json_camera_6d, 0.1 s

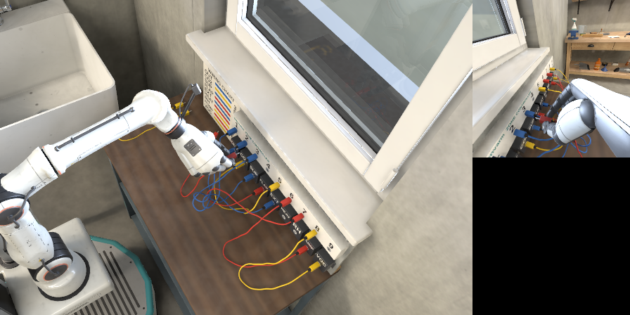R -26 -2 1232, 42 15 89, 52 77 -37, 1, tips 23 51 175, 23 82 177, 10 64 89, -15 61 80, -31 59 72. Base. Camera 1248, 7 -55 -83
{"arm": {"position": [-0.026, -0.002, 1.232], "rotation": [0.745, -0.619, -0.248, 0.516, 0.770, -0.374], "gripper": 0.001, "thumb": [0.023, 0.051, 0.175], "index": [0.023, 0.082, 0.177], "middle": [0.010, 0.064, 0.089], "ring": [-0.015, 0.061, 0.080], "little": [-0.031, 0.059, 0.072]}, "base": [0.000, 0.000, 0.000]}

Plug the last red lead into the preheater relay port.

{"arm": {"position": [0.002, 0.033, 1.209], "rotation": [0.750, -0.609, -0.257, 0.508, 0.780, -0.365], "gripper": 0.000, "thumb": [0.025, 0.067, 0.170], "index": [0.026, 0.065, 0.171], "middle": [0.009, 0.064, 0.089], "ring": [-0.015, 0.061, 0.080], "little": [-0.030, 0.059, 0.073]}, "base": [0.000, 0.000, 0.000]}
